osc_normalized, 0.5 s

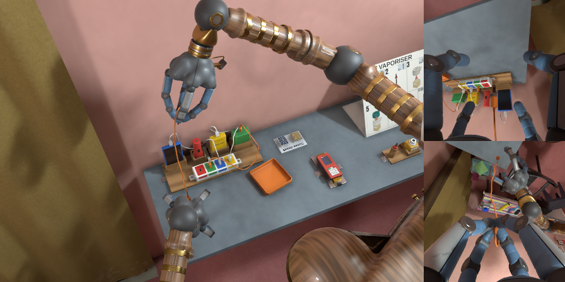R 655 260 583, -12 49 -86, -83 43 35, 4, tips 0 -11 179, 14 0 179, 1 13 179, -11 0 178. L 581 316 176, 45 -22 -87, -25 90 -36, 138, tips 0 83 179, 74 0 179, 0 -75 179, -75 0 179. Base. Camera -44 514 1425, 54 -27 -80, -51 -86 -6

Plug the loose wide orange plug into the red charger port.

[0.005, 0.002, 0.003, 0.000, 0.006, 0.034, 1.00, 0.000, 0.000, 0.000, 0.000, 0.000, 0.000, 0.000, 0.000, 0.000, 0.000, 0.000, 0.000, 0.118, -0.030, 0.050, 0.000, -0.004, -0.126, -0.01, 0.000, -0.105, 0.000, -0.115, 0.000, 0.000, 0.000, 0.115, 0.000, 0.116, 0.000, 0.000, 0.000, 0.000, 0.000]
